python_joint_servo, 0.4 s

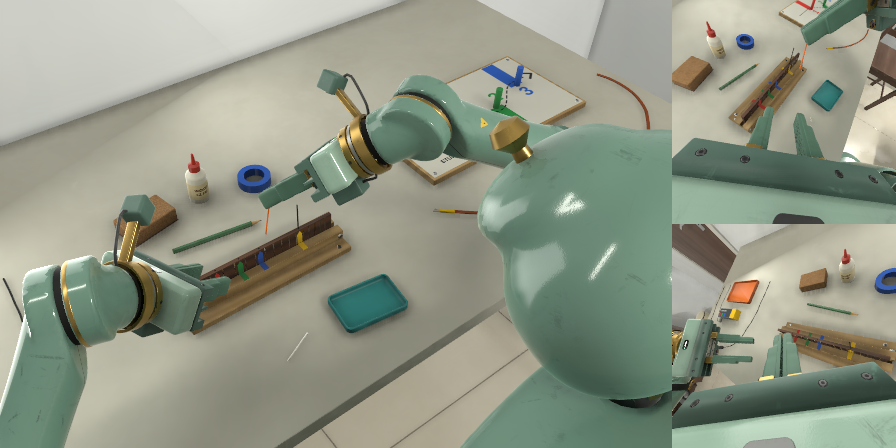R joints 91 25 -59 105 -138 75 23, 621 32 936, 46 67 -59, 58 -72 -37, 1. L joints 63 45 -28 117 -125 87 -37, 577 144 892, 37 -69 -62, -88 -48 0, 30. Torso joints 140. Camera 61 287 1491, 61 -37 -70, -52 -85 1
right.servo_j([1.587, 0.431, -1.029, 1.834, -2.415, 1.317, 0.409])
right.gripper.move(0.001)
left.servo_j([1.108, 0.787, -0.497, 2.046, -2.182, 1.524, -0.640])
left.gripper.move(0.030)
torso.move(0.140)

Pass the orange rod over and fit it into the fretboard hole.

right.servo_j([1.624, 0.411, -1.084, 1.678, -2.267, 1.227, 0.029])
right.gripper.move(0.000)
left.servo_j([1.094, 0.788, -0.492, 2.039, -2.180, 1.510, -0.643])
